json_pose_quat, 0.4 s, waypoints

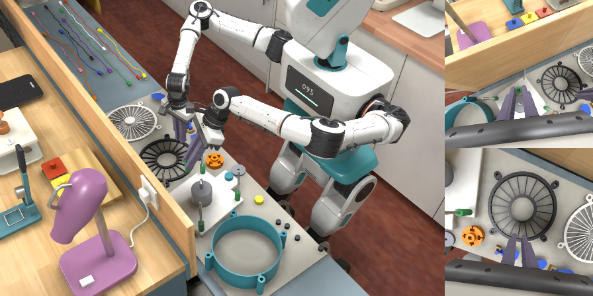R 428 -324 68, 0 0 -100, 24 -97 0, 14. L 541 -83 224, 44 -16 -89, -30 -95 2, 18. Base. Camera 1010 739 1272, -41 -56 -72, -81 58 1
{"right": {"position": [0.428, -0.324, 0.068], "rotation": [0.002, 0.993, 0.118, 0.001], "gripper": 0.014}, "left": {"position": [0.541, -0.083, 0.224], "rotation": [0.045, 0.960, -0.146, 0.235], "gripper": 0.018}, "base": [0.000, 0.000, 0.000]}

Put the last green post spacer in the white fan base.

{"right": {"rotation": [0.001, 0.993, 0.118, 0.001]}, "left": {"position": [0.604, -0.131, 0.235], "rotation": [0.071, 0.930, -0.249, 0.260], "gripper": 0.010}}
